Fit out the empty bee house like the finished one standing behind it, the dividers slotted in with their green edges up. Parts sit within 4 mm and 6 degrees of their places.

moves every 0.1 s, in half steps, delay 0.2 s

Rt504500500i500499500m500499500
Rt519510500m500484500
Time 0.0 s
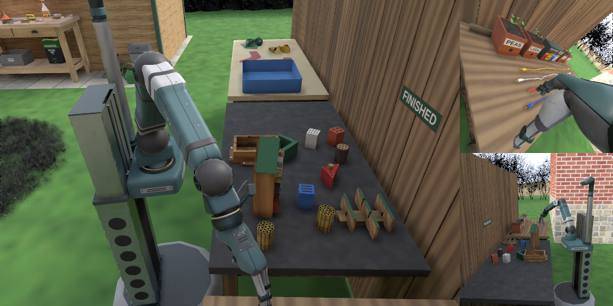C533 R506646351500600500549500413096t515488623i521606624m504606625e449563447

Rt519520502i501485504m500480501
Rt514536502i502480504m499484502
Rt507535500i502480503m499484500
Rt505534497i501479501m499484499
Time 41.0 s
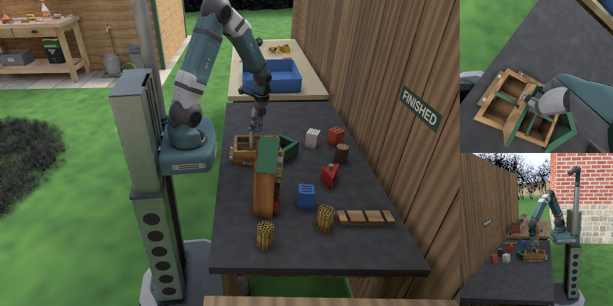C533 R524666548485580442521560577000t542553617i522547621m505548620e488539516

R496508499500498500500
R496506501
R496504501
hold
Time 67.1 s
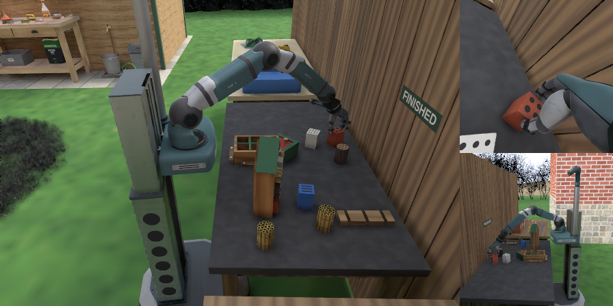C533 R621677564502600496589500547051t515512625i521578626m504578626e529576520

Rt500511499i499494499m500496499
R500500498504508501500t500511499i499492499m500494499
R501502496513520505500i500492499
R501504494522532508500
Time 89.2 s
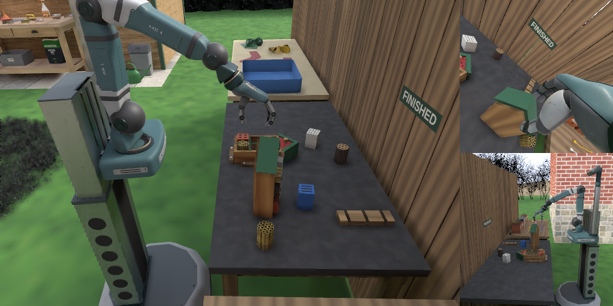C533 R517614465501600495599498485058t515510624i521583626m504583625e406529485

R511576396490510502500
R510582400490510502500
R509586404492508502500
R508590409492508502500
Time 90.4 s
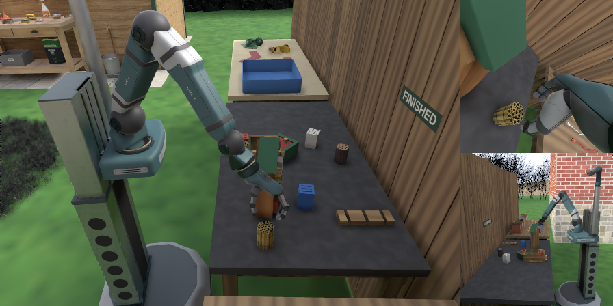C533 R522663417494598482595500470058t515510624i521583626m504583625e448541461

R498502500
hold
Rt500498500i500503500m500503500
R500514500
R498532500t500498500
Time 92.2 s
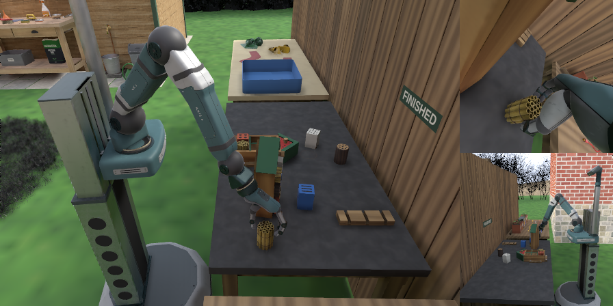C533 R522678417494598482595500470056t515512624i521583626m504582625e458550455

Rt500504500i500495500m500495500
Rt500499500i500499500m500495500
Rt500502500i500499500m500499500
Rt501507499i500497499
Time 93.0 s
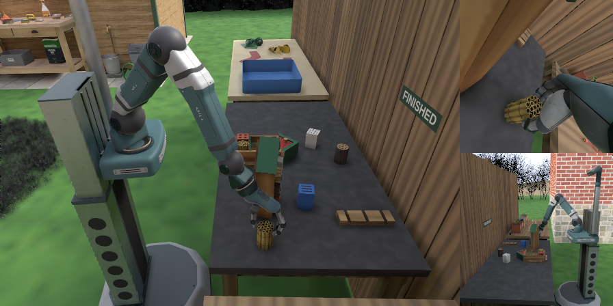C533 R522678417494598482595500470047t515516624i521579625m504577625e458550455

R500502502476470505500
R499502506468462504500
R499504506462458504500
R497504507460460502500
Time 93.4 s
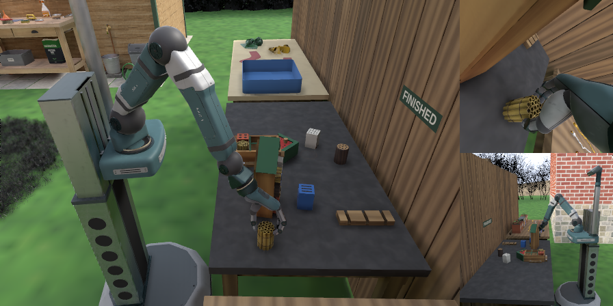C533 R522678417496595468599500486046t515516624i522578625m504577625e459550455

R497504505467470499500
R497502505477480497500
R498484502487490498500
R500462502
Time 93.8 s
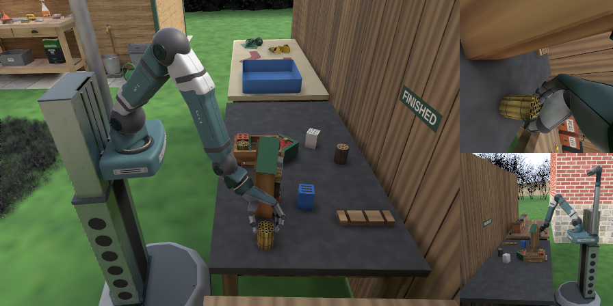C533 R522678417506584445599500511046t515516624i522578626m504576625e460551456

R505428503500498500500
R512400508
R522386516502496500500
R531386524502494500500
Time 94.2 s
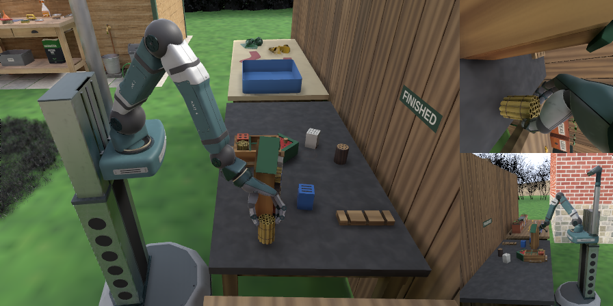C533 R524665418509582443599500515046t515516624i522578626m504576625e452543462

R546396534502490502500
R559406541502488502500
R572422551502486500500
R582436561500484500500
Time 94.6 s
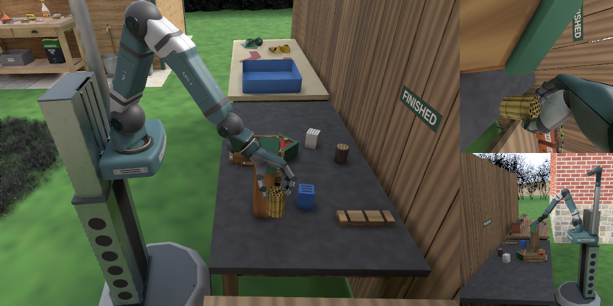C533 R533642424512582445598500522046t515516624i522578626m504576625e441536471

R586452570500482500500
R585464579502480500500
R574474591502480500500
R560478604502480500500
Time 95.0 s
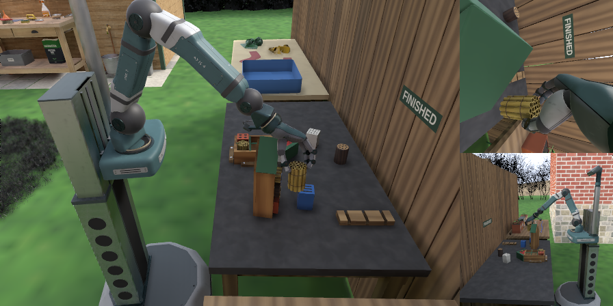C533 R548632436518583447595500532046t515516624i522578626m504576625e443536473

R542484614502478500500
R527488621502478500500
R511492622502478500500
R499494625502480502500
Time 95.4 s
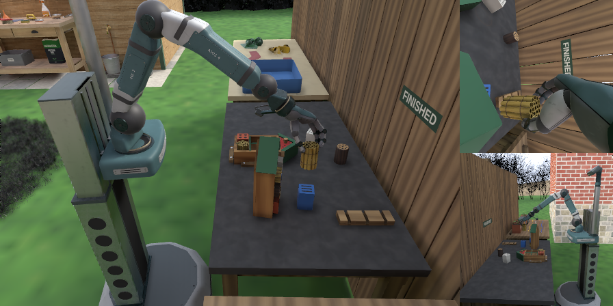C533 R560628457525583451589500546046t515516624i522578626m504576625e447537478

R489498625502480502500
R482500624502478502500
R474502624502478502500
R469504621502478502500
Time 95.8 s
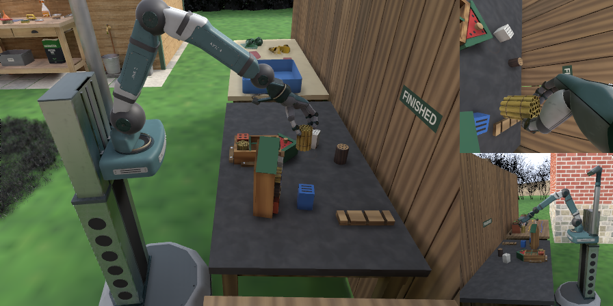C533 R560627483532584456580500559046t515516624i522578626m504576625e446537484

R465508619502478502500
R465512619502478502500
R465516619502478502500
R463520618502478502500
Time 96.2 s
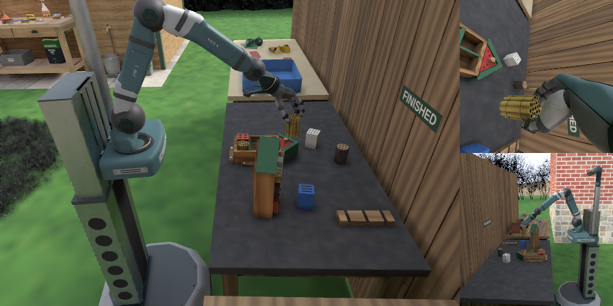C533 R554628508538585463570500572046t515516624i522578626m504576625e443535490

R465528617502478502500
R466538615502480502500
R468556604503482504500
R470568596502482502500
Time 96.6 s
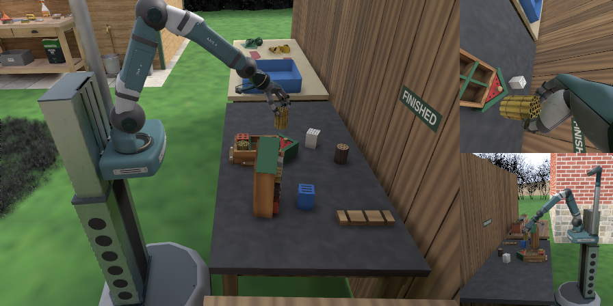C533 R547633532542586470558500582046t515516624i522578626m504576625e443536496

R476574572502486502500
R483572546500492502500
R491560524500496500500
R496546511
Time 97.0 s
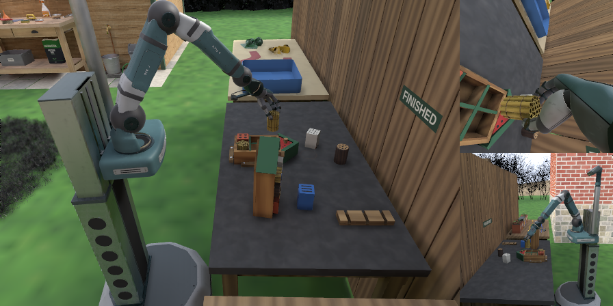C533 R542648549544586475548500587046t515516624i522578626m504576625e449540504

R497530507
R498518502500500500500
hold
hold
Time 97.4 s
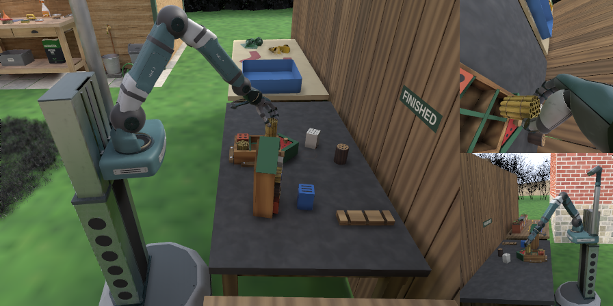C533 R542656551544587476547500588046t515516624i522578626m504576625e454545508

R498500500
Ri499494499m501498500
hold
R498502502500498498500
R497506505497496496500
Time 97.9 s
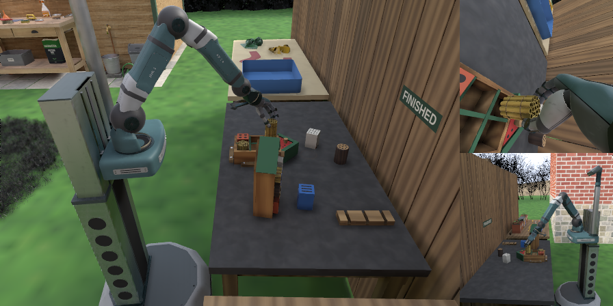C533 R541657551544586476547500588046t515516624i521578626m504576625e455545508

R499512504497496496500
R500520502
R500524498500500500500
R500524498
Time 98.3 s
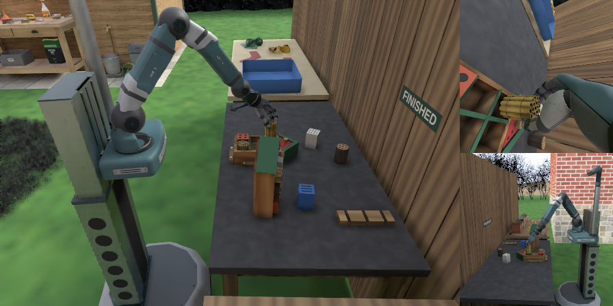C533 R541659552546585476545500589046t515516624i521578625m504577625e455546509

R500532498
R502542498
R502548498
R500548500
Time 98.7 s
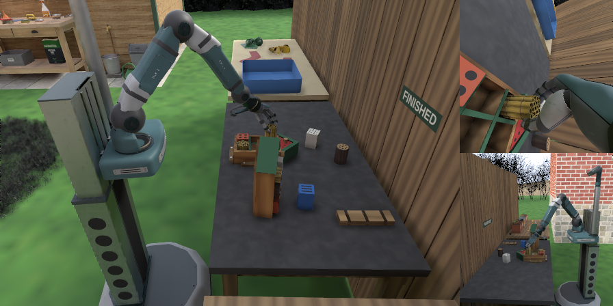C533 R541665552546585476545500589046t515516624i521578625m504577625e458548510

R500540500
R500526500
R500512500
hold
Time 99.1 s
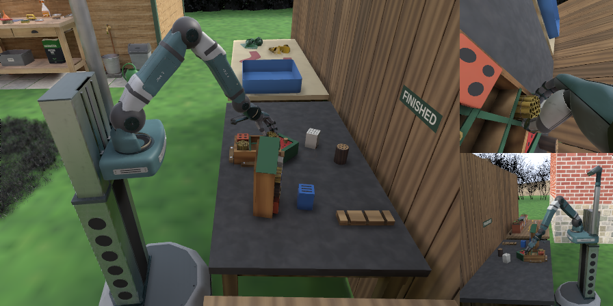C533 R541675551546585476545501589046t515516624i521578625m504577625e464554513

hold
Rt500507500i500495500
Rt500503500i500498500m500499500
Rt500499500i500501500m500501500
Rt500498500i500503500m500503500
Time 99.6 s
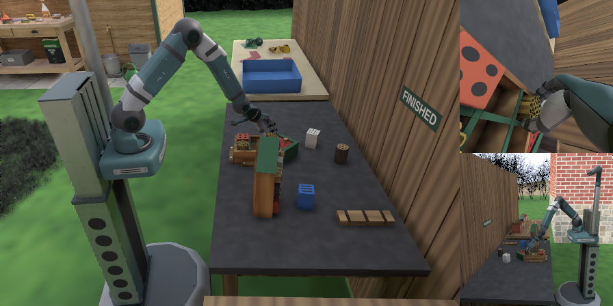C533 R541675551546585476545500589047t515515624i521578625m504576625e464555514

Rt500496500i500505500m500505500
Rt500495500i500506500m500507500
Ri501507500m500505500
Rt500498500
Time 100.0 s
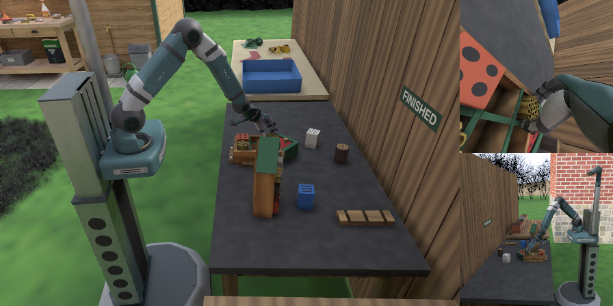C533 R541675551546585476545500589051t515513624i521579625m504579625e464555514

Ri501504500
R500488500
R500472498i500501500
R484452491i500498500
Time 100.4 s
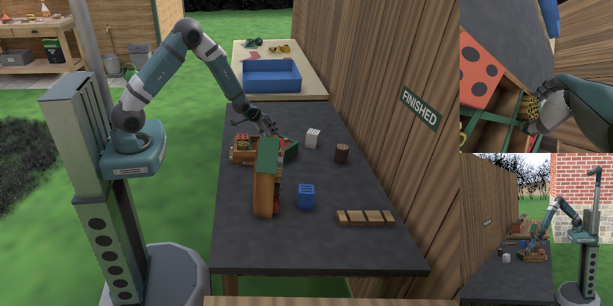C533 R541675551546585476545500589060t515509624i521586625m504584625e464555514

R463438481i500497500
R440452467
R424480458
R433500463
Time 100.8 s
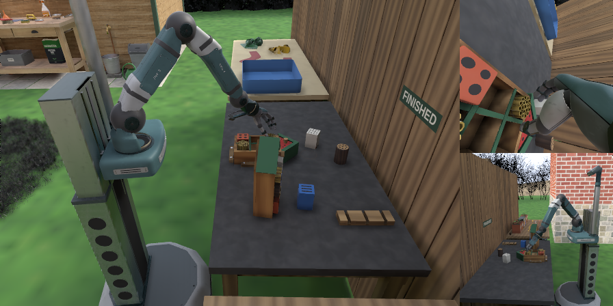C533 R538666550546585476545500589060t515509624i521585625m504584625e458548510

R454504475
R477504486
hold
hold
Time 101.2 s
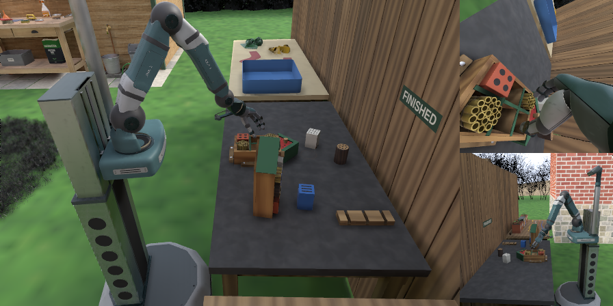C533 R524664543547585477545500589060t515509624i521584625m504584625e450542506

hold
hold
B500500503
B500500508
